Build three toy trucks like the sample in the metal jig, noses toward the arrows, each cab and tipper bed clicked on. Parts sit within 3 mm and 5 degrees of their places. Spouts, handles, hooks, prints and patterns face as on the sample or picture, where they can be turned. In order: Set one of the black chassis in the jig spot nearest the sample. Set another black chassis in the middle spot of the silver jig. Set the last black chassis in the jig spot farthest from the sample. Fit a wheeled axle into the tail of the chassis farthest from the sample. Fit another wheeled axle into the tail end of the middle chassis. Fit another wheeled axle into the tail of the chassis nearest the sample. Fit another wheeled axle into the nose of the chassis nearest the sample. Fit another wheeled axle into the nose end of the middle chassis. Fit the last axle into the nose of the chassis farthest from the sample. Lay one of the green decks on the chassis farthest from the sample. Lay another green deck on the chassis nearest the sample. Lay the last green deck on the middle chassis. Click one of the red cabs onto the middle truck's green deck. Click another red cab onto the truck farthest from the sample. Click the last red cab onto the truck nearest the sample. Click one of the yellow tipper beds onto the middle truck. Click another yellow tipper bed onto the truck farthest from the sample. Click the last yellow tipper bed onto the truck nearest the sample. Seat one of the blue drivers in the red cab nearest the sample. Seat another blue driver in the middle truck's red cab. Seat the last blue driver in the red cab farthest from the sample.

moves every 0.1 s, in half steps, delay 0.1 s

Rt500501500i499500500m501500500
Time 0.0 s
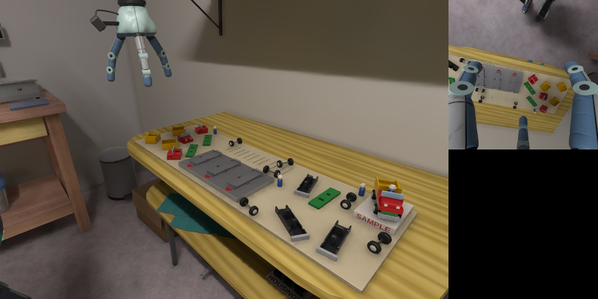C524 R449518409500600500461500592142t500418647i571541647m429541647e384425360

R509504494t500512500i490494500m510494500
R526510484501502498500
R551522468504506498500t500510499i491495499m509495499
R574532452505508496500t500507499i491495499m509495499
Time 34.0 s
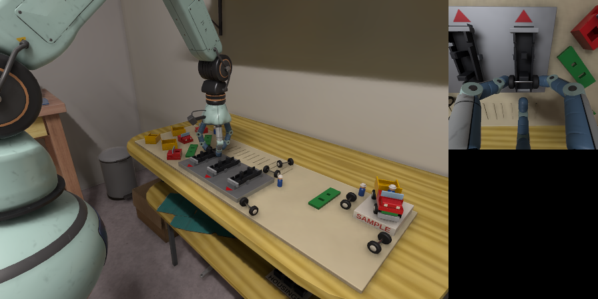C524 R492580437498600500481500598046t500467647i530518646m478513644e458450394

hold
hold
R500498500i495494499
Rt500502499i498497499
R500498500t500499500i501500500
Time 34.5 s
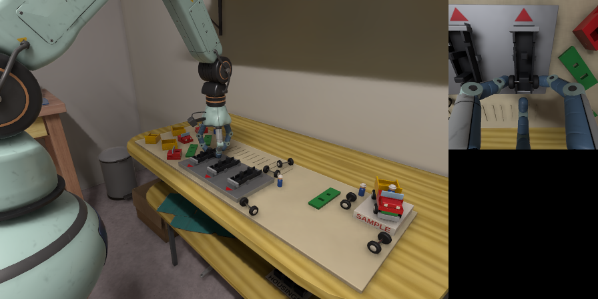C524 R492581437498600500481500598046t500467646i530518646m478513644e458451394

Rt500497500i502501500m498501500
Rt500496500i504502500m496503500
Rt500493500i507503500m489506501
Rt500495500i505502500m489506502
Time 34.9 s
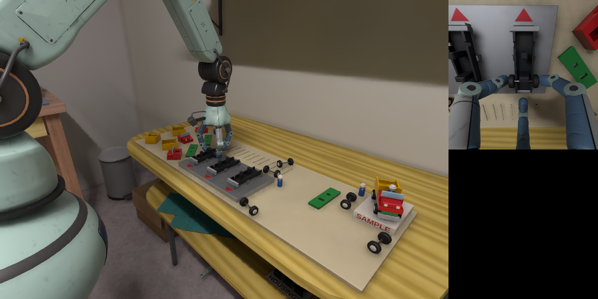C524 R492580437498600500481500598051t500464646i532519646m476514645e458451394

Ri502500500
R500496500m495503501
R500476500
R503452500500498500500
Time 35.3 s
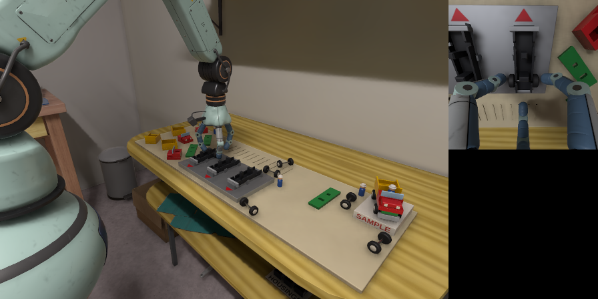C524 R492580437498600500481500598065t500459646i536521646m466519646e458450394

R521432495500484500500
R547428490498468499500
R572454486498452499500
R589484483500440500500
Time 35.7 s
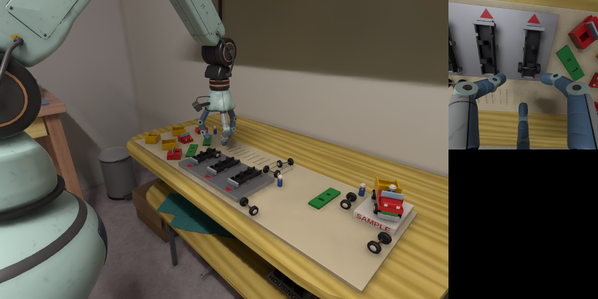C524 R497567436499600500469500595066t500459646i536520646m465520646e456445389

R595500482500434500500
R596500481501432498500
R596500481500432497500
R595502482500434497500
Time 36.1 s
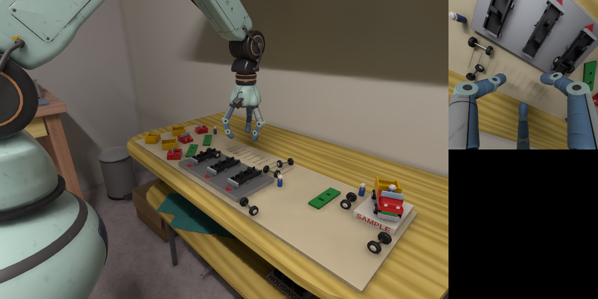C524 R517565432499600500429499571066t500459646i536520646m465520646e465450387

R595510482501434498500
R589520483501436498500
R571536485501450498500
R546548491500468497500
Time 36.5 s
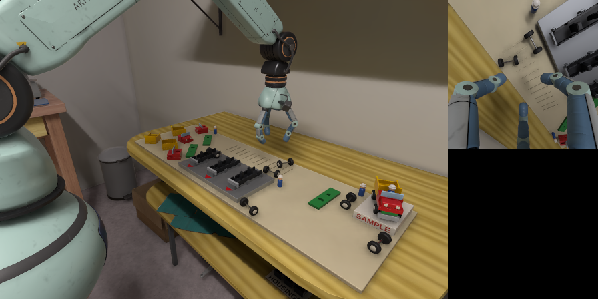C524 R537567428499600500404499529066t500459646i536520646m465520646e475460386

R522542496500484497500
R507526500501494498500
hold
R498502499
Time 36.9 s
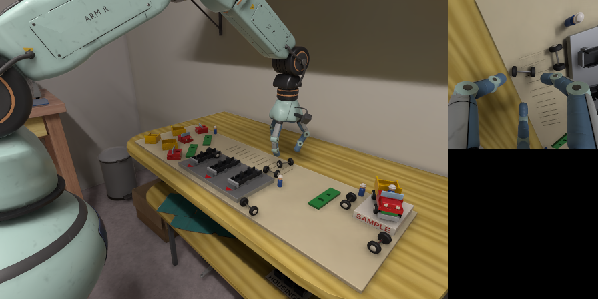C524 R543575427500600500401500514066t500459646i536520646m465520646e481468387

hold
hold
R500514500500504500500
R500530500500508500500
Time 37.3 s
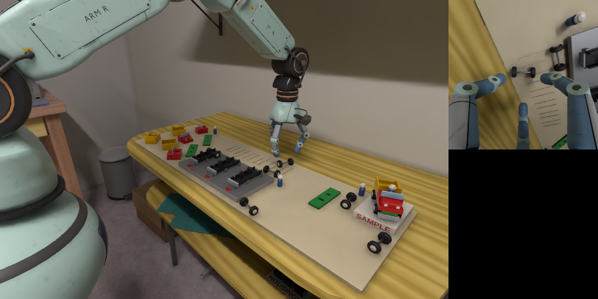C524 R543576426500600500401500514066t500459646i536520646m465520646e480468387

R502538501
R502536501500502500500
R500528500
R498516499
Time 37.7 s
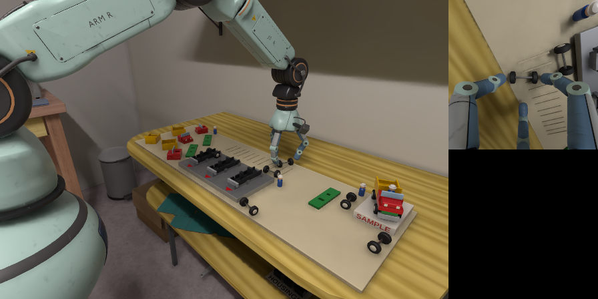C524 R543583427500600500402500517066t500459646i536520646m465520646e482472388

R500506500
hold
hold
hold
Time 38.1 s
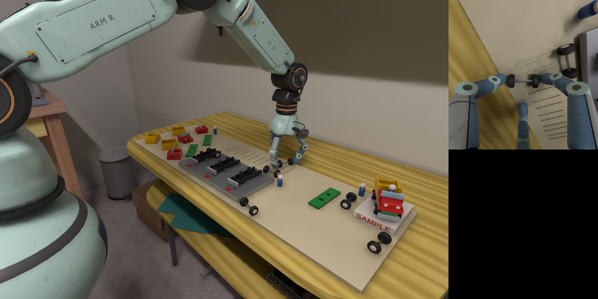C524 R543585426500600500402500518066t500459646i536520646m465520646e483473388

Rt500512500i490494500m510494500
hold
Rt500511500i490494500m510494500
Rt500500499i498499499m500500499
Rt500503498i495495497m502499498
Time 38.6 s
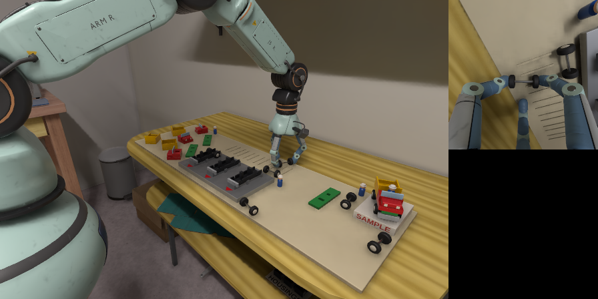C524 R543585426500600500402500518049t500467647i530518647m474515647e483473388

hold
R497490500500504500500t500508498i493494498m505497499
R493472500500506500500
R478456496500520500500i494493499
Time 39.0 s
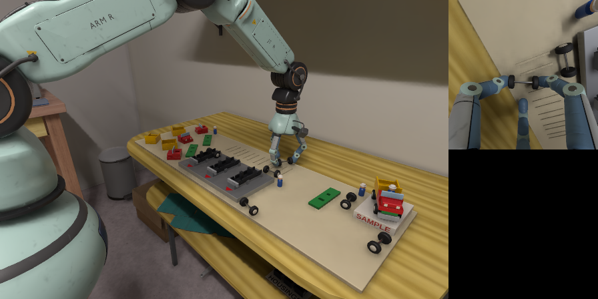C524 R543583427500600500402500519047t500466646i529518646m477513645e482472388

R454448492500540500500
R438450490500558500500
R428462487499566502500
R426476486499568502500i494491498
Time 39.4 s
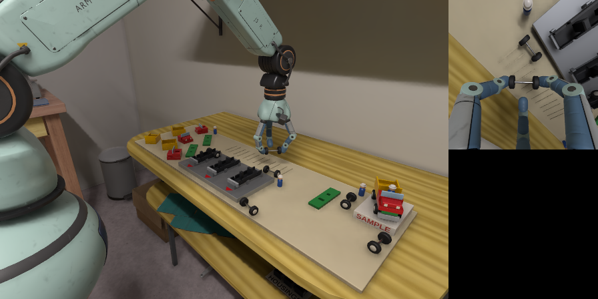C524 R532573425501600500414500551045t500467646i529519647m479512645e476460386

R425486488499570502500
R423492486500572503500
R422500488502572501500
R432508488500564500500
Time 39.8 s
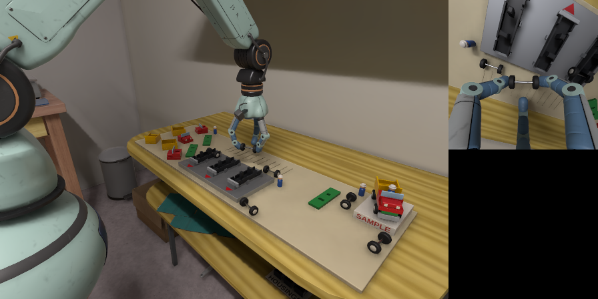C524 R516570422500600500451500587045t500467646i529519647m479512645e467449384

R447518491499550502500
R467522494500532503500
R485520497500514503500
R497512500
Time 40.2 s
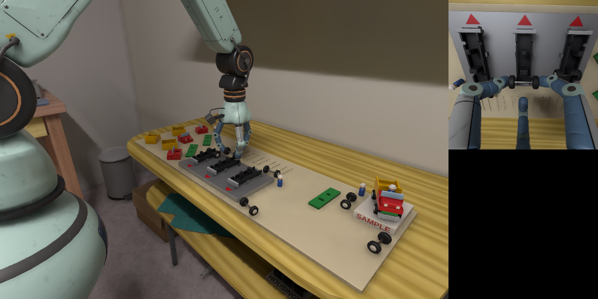C524 R506574420500600500481500598045t500467646i529519647m479512645e462446383

Ri495491498
R500502500500500500500
R500500500
hold
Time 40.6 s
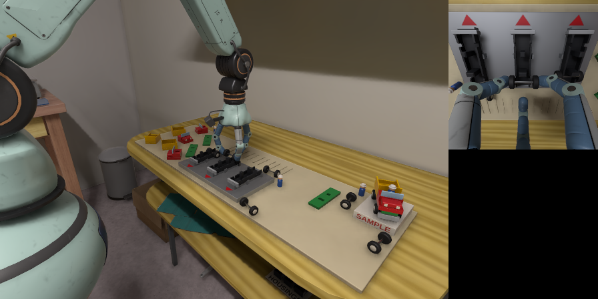C524 R506575420500600500481500598045t500467646i530518647m479512645e463446384

R500500500
R501504498502498501500
R502508497
R501510498499498502500
R500510500
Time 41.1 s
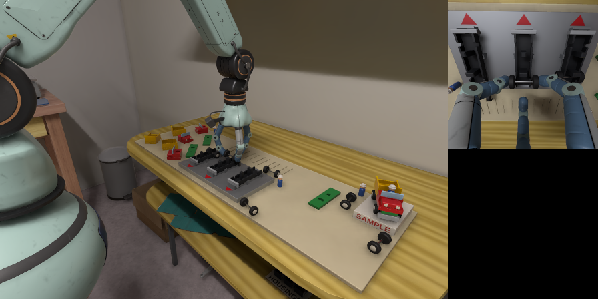C524 R506576420499600501481499598045t500467646i530518647m479512645e463447384

R500512500
R500512500
R500512500
R502510501
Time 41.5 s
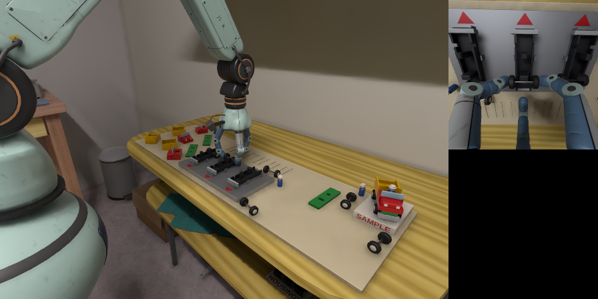C524 R506578420499600500480500598045t500467646i530518647m479512645e464448385

R502510501
R500510500
R500508500
hold
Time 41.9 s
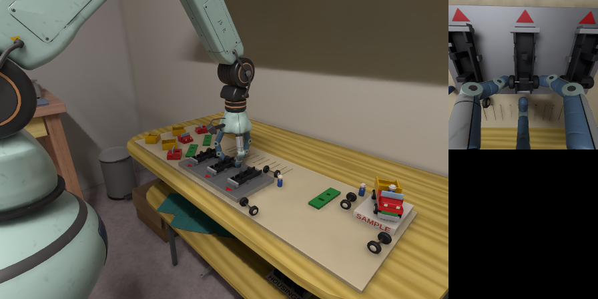C524 R506581420499600500480500598045t500467646i530518647m479512645e465450386

hold
R500500500t500504499i496494498
R500498500t500501500i499498500
Rt500499500i501501500m499501500
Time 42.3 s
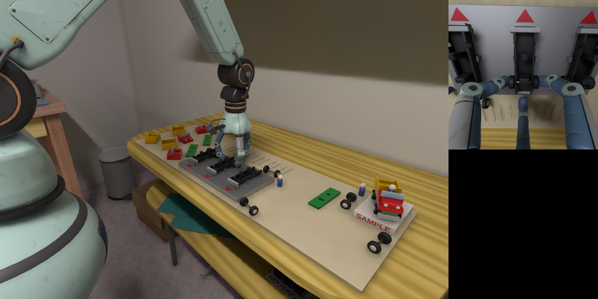C524 R506581420499600500480500598046t500467646i530518647m479512645e465450386

Rt500497500i503502500m497502500
Rt500495500i505502500m494504501
Rt500491500i507503500m489507502
Rt500495500i504501500m489506502
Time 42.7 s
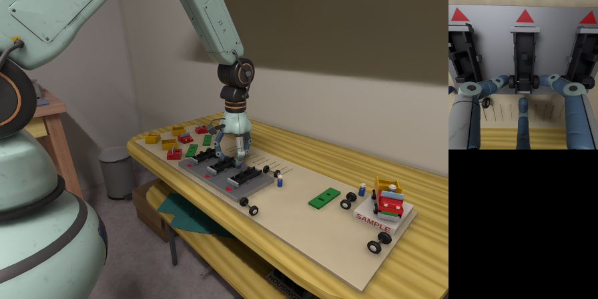C524 R506581420499600500480500598052t500464647i532520647m476514645e465450386

hold
R500496500
R500482500m498501500
R501462498
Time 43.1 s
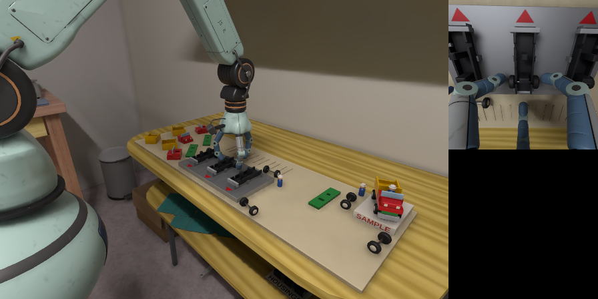C524 R506580420499600500480500598066t500458647i536521647m466520647e465450386

R510436497i499499500
R525422493
R561448485
R594484477500498500500
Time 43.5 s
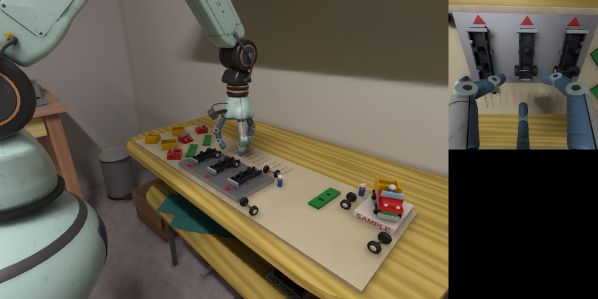C524 R508568420499600500480499598066t500458647i536521647m465520647e461444381

R606514473
R598530474500498497500
R570540482
R541540488
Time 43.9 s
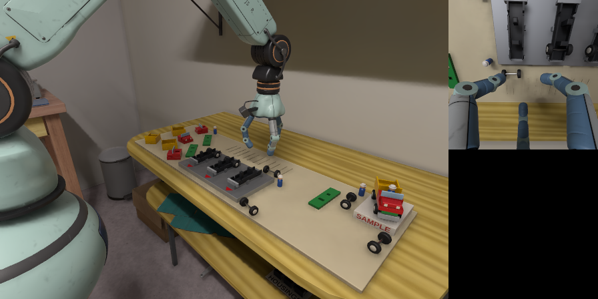C524 R529569414499600500479499598066t500458647i536521647m465520647e472451379

R519530494
R506518499
R500508500
hold
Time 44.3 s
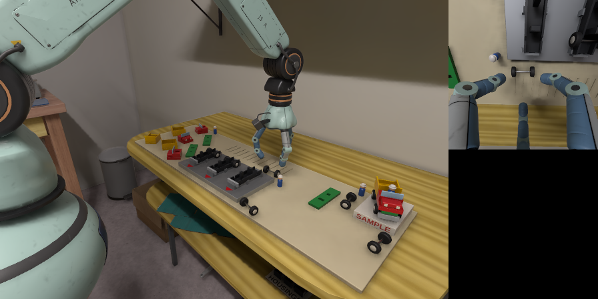C524 R535575412500600500478500598066t500458647i536521647m465520647e477457380

R500500500
hold
R500502500
R500514500
R501528498
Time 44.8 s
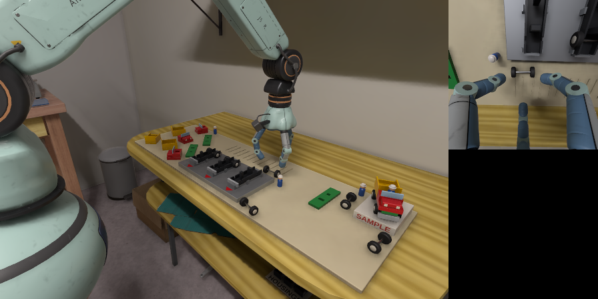C524 R535576412500600500478500598066t500458647i536521647m465520647e477457380

R501536498500498500500
R500536500
R500528500
R500516500
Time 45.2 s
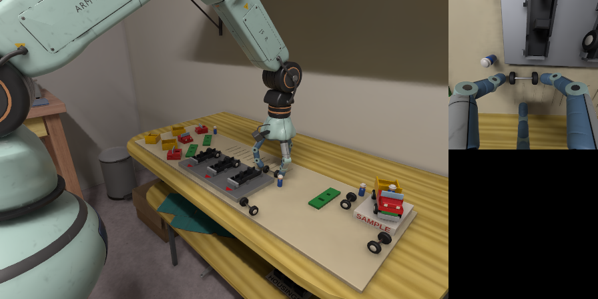C524 R535583412500600500477500597066t500458647i536521647m465520647e479461381

R500506500
R500502500
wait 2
Rt500506500i494497499m505497500
Rt500512500i489494499m511494500
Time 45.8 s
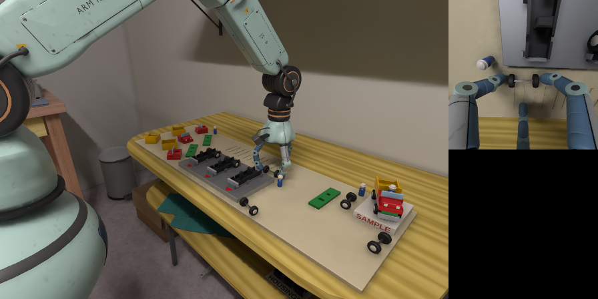C524 R535585412500600500478500597066t500458647i536521647m465520647e480462382

Rt500512500i489494500
Rt500502499i497498499m503499499
Rt500503498i495495498m503498498
Rt500504498i494494497m502498498
